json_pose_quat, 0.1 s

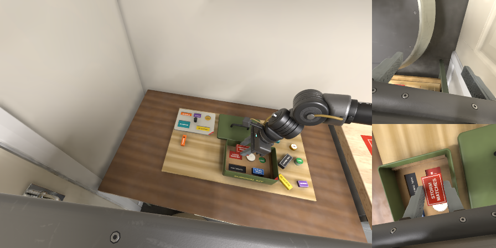R 451 -190 911, 3 33 -94, 100 -9 0, 35. L 71 274 425, 9 0 -100, 21 98 2, 110. Camera 121 8 1519, 57 7 -82, 12 -99 0
{"right": {"position": [0.451, -0.190, 0.911], "rotation": [0.114, -0.729, -0.664, -0.125], "gripper": 0.035}, "left": {"position": [0.071, 0.274, 0.425], "rotation": [0.046, 0.107, 0.993, 0.003], "gripper": 0.110}}

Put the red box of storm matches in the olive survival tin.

{"right": {"position": [0.452, -0.180, 0.883], "gripper": 0.034}, "left": {"position": [0.072, 0.274, 0.425]}}
